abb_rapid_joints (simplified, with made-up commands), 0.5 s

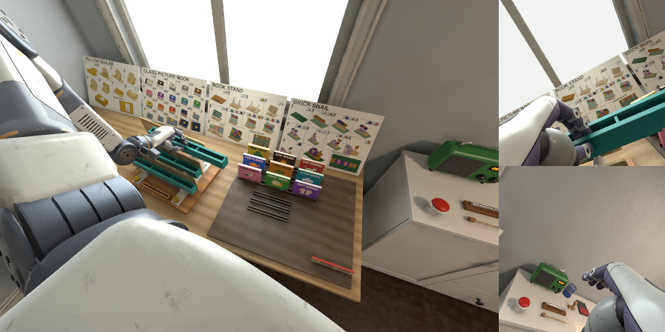R joints -29 64 30 130 36 -42 38, 502 -405 468, 53 0 -85, 85 0 53, 96, tips 15 -12 123, 21 106 124, 4 106 125, -13 107 122, -28 104 102. L joints -30 112 -48 106 108 51 14, 380 559 285, 43 -12 -89, -88 -26 -39, 6, tips 15 -39 124, 24 -59 126, 7 -61 124, -10 -43 56, -22 -42 50. Torso joints 898. Base. Head 37 52. Camera 110 45 842, 49 36 -79, 60 -80 0
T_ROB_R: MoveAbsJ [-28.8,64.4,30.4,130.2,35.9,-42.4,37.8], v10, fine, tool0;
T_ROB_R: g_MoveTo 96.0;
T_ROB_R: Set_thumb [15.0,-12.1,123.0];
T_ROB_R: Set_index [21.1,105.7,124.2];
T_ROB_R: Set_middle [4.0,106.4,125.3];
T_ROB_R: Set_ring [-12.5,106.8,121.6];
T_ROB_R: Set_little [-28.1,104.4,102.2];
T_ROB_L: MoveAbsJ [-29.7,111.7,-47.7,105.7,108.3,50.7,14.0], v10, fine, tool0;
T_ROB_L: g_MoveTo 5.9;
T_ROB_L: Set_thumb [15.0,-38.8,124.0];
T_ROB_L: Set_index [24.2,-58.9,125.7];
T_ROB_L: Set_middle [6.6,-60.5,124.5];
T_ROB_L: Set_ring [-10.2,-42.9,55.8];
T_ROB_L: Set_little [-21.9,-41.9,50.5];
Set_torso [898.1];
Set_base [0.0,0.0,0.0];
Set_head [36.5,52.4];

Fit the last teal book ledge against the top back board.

T_ROB_R: MoveAbsJ [-28.8,64.5,30.5,130.3,36.0,-42.5,37.8], v10, fine, tool0;
T_ROB_R: Set_thumb [14.9,-12.0,123.1];
T_ROB_R: Set_index [21.1,105.6,124.2];
T_ROB_R: Set_middle [3.9,106.3,125.3];
T_ROB_R: Set_ring [-12.6,106.7,121.6];
T_ROB_L: MoveAbsJ [-34.6,106.3,-46.1,79.6,86.6,51.4,41.5], v300, fine, tool0;
T_ROB_L: g_MoveTo 0.0;
T_ROB_L: Set_thumb [17.2,-57.5,116.4];
T_ROB_L: Set_index [22.2,-47.4,121.4];
T_ROB_L: Set_middle [6.0,-51.5,120.4];
T_ROB_L: Set_ring [-10.4,-43.1,55.5];
T_ROB_L: Set_little [-21.5,-41.9,50.5];
Set_base [0.1,0.0,0.0];
